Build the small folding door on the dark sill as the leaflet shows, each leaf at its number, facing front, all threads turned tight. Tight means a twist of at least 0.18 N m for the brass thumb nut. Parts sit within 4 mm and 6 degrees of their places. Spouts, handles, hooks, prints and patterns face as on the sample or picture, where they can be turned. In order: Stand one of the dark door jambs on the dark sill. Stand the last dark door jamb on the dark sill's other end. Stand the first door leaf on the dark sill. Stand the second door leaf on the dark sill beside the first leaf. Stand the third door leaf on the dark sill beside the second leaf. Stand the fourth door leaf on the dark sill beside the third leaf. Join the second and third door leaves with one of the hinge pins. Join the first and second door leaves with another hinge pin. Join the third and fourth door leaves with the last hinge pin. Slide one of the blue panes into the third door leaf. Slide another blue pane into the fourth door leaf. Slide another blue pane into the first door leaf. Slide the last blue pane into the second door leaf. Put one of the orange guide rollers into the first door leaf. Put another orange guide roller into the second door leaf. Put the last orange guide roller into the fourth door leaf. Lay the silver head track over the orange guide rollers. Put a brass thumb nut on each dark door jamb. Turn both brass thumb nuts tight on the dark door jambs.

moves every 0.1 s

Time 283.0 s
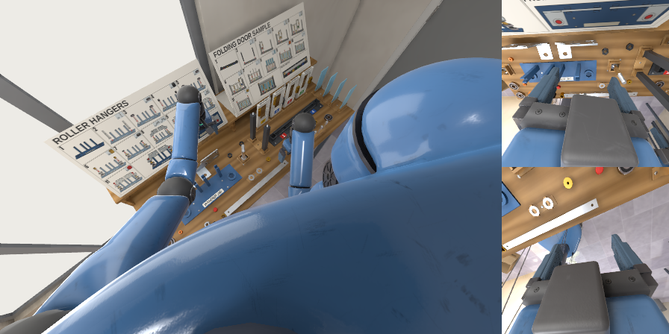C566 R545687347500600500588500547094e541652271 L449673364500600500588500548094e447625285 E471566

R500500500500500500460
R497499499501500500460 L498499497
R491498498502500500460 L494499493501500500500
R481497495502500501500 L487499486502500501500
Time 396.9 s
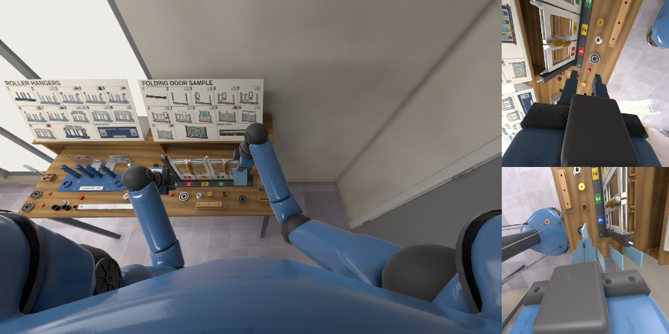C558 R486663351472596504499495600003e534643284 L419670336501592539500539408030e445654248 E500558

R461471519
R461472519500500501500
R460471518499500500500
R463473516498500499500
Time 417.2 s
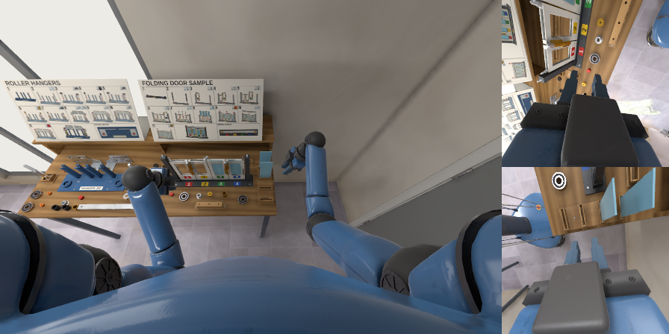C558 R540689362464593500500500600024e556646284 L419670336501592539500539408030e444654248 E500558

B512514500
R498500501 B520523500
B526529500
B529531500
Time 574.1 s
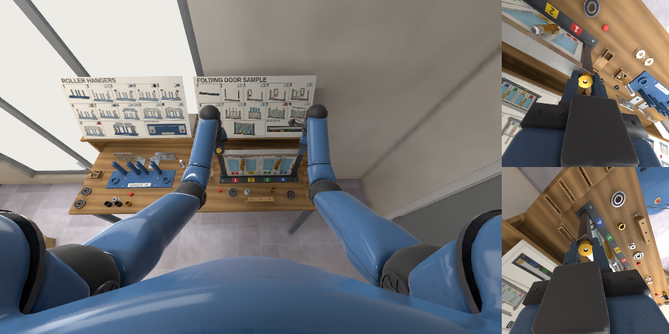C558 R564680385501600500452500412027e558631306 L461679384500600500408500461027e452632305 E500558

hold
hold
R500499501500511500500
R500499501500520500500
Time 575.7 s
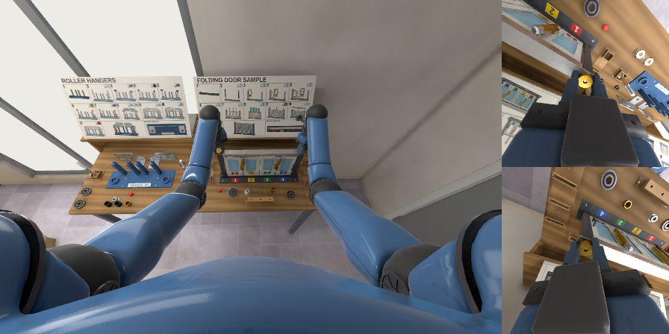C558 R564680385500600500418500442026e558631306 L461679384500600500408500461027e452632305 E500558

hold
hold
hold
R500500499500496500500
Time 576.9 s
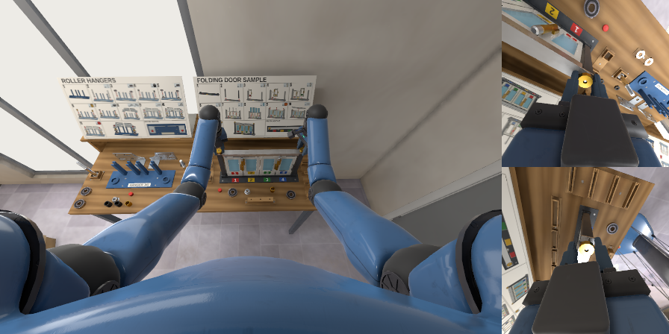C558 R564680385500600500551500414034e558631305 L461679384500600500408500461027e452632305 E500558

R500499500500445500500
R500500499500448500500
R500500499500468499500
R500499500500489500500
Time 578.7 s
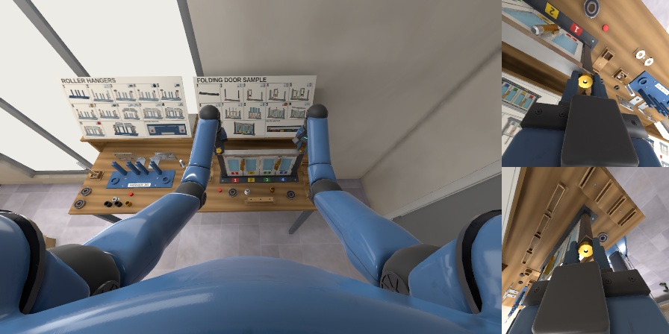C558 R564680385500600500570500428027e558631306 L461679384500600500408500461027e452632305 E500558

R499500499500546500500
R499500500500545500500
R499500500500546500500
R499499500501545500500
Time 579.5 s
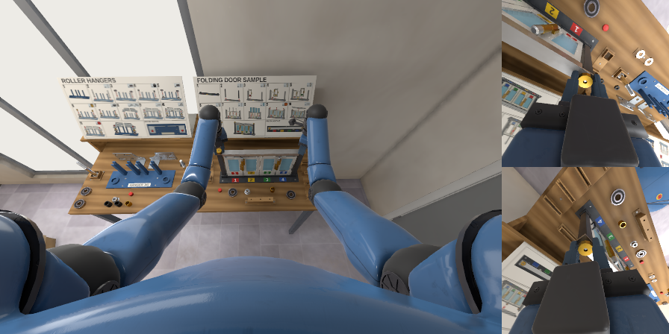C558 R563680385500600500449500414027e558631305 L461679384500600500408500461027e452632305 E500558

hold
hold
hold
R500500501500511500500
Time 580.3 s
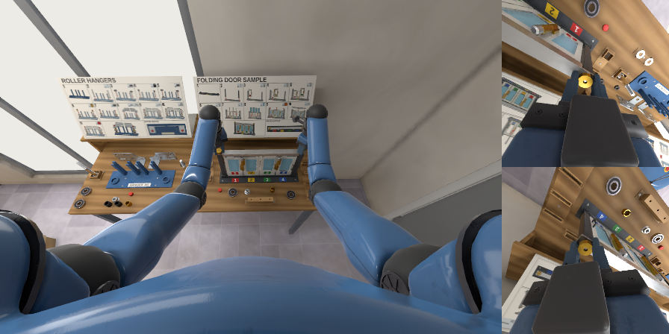C558 R563680385500600500431500428027e558631305 L462679384500600500408500461027e452632305 E500558

R501500500500511500500
R501500500500520500500
R501499500500514500500
hold
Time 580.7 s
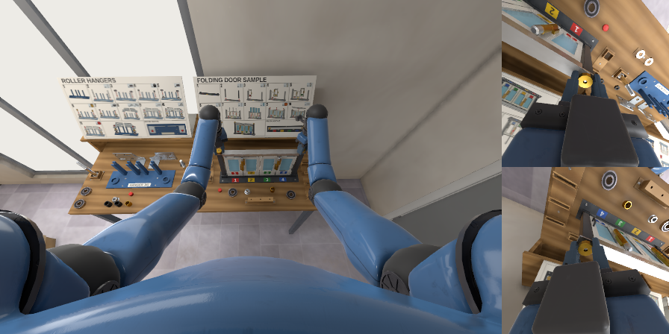C558 R564680385500600500419500441026e558631306 L461679384500600500408500461027e452632305 E500558

hold
L500499500500509500500
L500499500500519500500
R500499501501501499500 L500499500500523500500
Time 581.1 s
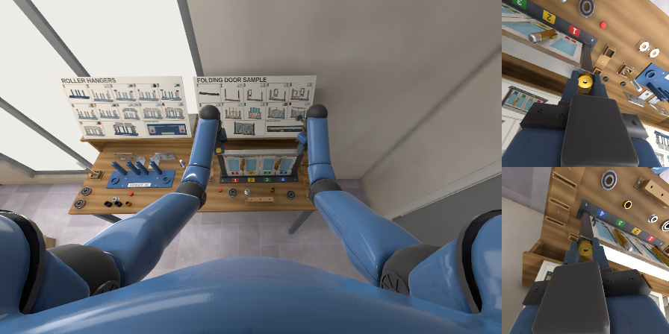C558 R564680385500600500419500442026e558631306 L462679384500600500403500478027e452632305 E500558

L500499499500522500500
L499499499500514500500
hold
hold
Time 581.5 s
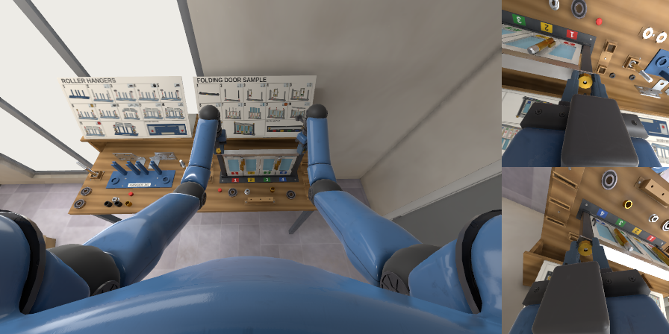C558 R563680385500600500419500442026e557631306 L461679384500600500400500494027e452632305 E500558

R501499500500501500518 L499500501500501500517
hold
hold
R500500500
L500500500
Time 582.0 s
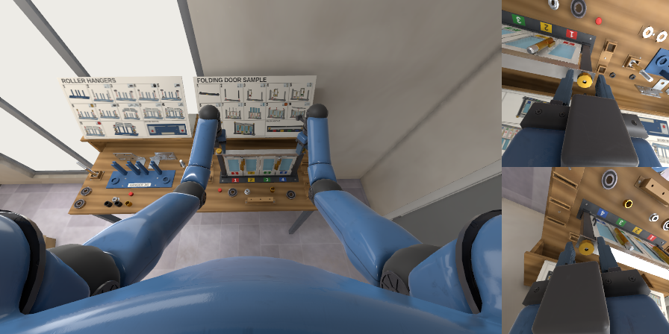C558 R564680385500600500418500443044e558631306 L461679384500600500400500494044e452632305 E500558

hold
R500499499 L501498499
R500495499 L501494499502500500500
R500490499 L500490499503500500500
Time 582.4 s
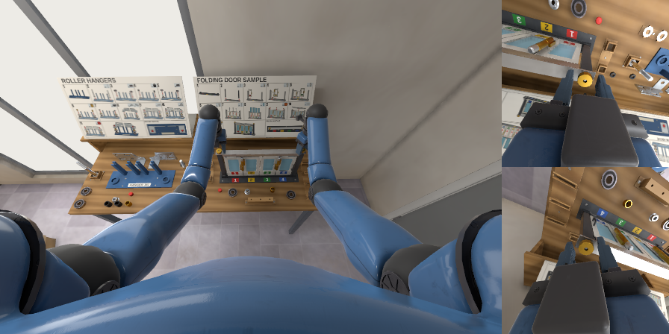C558 R564679385500600500418500443044e558631306 L461678384500600501400500494044e452632305 E500558

R500484498501499500500 L500485499504500500500
R501481496 L499481497506499499500
R503485489502500500500 L498483492509499499500
R505490482503500500500 L496489485512500499500
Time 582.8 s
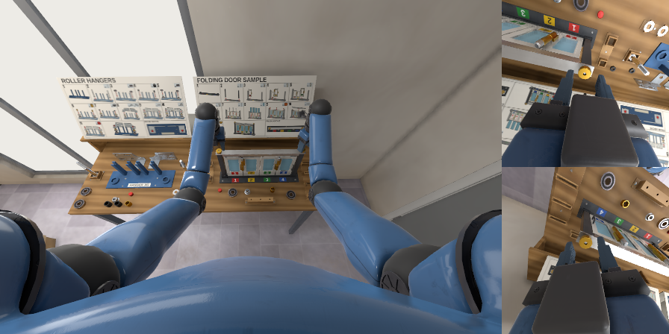C558 R564672382500600502419501442044e558632304 L461671382501599511400502494044e452636300 E500558

R508493473505500500500 L493492476517500499500
R510493466506500500500 L491493468518500499500
R510494465507500500500 L490494464505500501500
R509495470507500500500 L491496465491500502500
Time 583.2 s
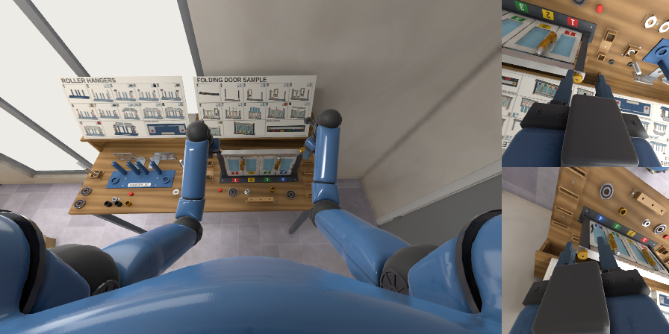C558 R568669370500599511419507442044e559642291 L457668370502596529400504494044e449647282 E500558

R507498480 L494498476489500502500
R504500490 L496500487492500501500
R502501497 L498501496
hold
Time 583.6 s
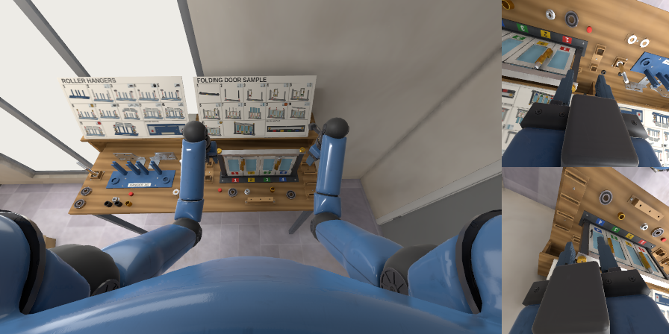C558 R570669363500599514419509442044e559645284 L455668362500598518400501494044e449647281 E500558

hold
L500499498
hold
hold
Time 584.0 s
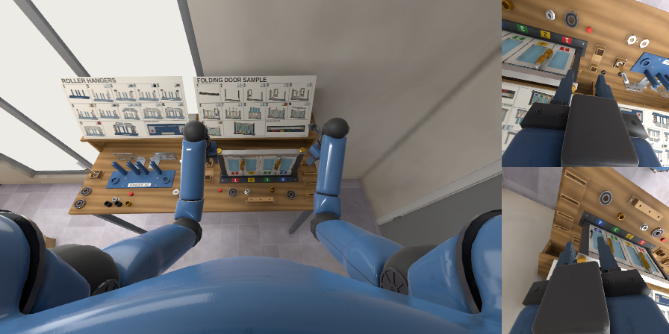C558 R570669363500599514419508442044e559645284 L455668362500598518400501494044e449647282 E500558

hold
hold
hold
hold
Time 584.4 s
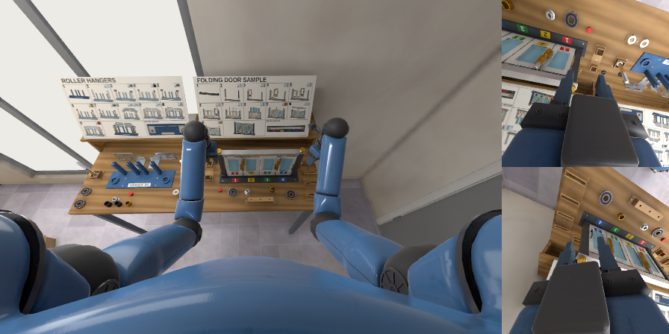C558 R570669363500599514419508442044e559645284 L455668362500598518400501494044e449647281 E500558

hold
hold
hold
hold
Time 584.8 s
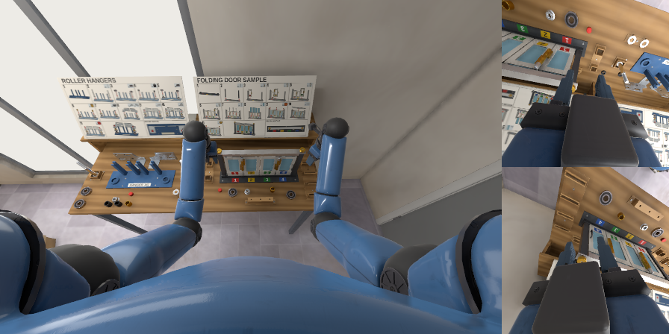C558 R570669363500599514419508442044e559645284 L455668362500598518400501494044e449647281 E500558

hold
hold
hold
hold
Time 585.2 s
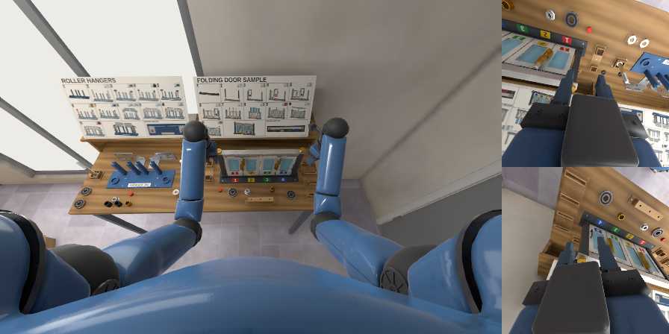C558 R570669363500599514419508442044e559645284 L455668362500598518400501494044e449647281 E500558

done
